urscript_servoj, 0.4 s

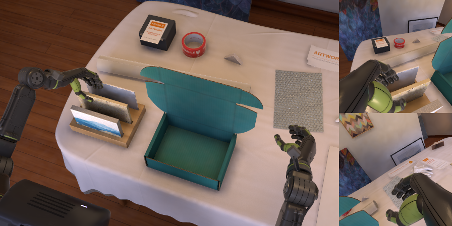R joints 21 31 9 101 43 -58 61, 602 -337 255, 57 67 -47, 76 -65 1, 34, tips 15 22 124, 21 71 125, 4 72 125, -12 73 122, -28 74 109. L joints 40 41 -14 75 74 -71 9, 591 299 186, -4 -58 -81, -100 7 0, 43, tips 15 -18 124, 21 -76 125, 4 -76 125, -12 -77 122, -27 -79 109. Torso joints 420. Base. Camera -55 -309 1353, 47 24 -85, 36 -93 -7
servoj([0.3601, 0.5388, 0.1566, 1.7661, 0.7487, -1.0054, 1.0659]) # right
rq_move(164) # right
set_thumb([0.015, 0.022, 0.124]) # right
set_index([0.021, 0.071, 0.125]) # right
set_middle([0.004, 0.072, 0.125]) # right
set_ring([-0.012, 0.073, 0.122]) # right
set_little([-0.028, 0.074, 0.109]) # right
servoj([0.6961, 0.7077, -0.2465, 1.3117, 1.3000, -1.2349, 0.1611]) # left
rq_move(141) # left
set_thumb([0.015, -0.018, 0.124]) # left
set_index([0.021, -0.076, 0.125]) # left
set_middle([0.004, -0.076, 0.125]) # left
set_ring([-0.012, -0.077, 0.122]) # left
set_little([-0.027, -0.079, 0.109]) # left
set_torso([0.420])
set_base([0.000, 0.000, 0.0000])

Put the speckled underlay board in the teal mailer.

rq_move(163) # right
set_index([0.021, 0.072, 0.125]) # right
set_ring([-0.012, 0.072, 0.122]) # right
set_little([-0.028, 0.075, 0.109]) # right
servoj([0.6977, 0.6951, -0.2514, 1.2846, 1.2937, -1.2188, 0.1407]) # left
set_little([-0.027, -0.078, 0.109]) # left
set_base([0.000, 0.000, -0.0001])
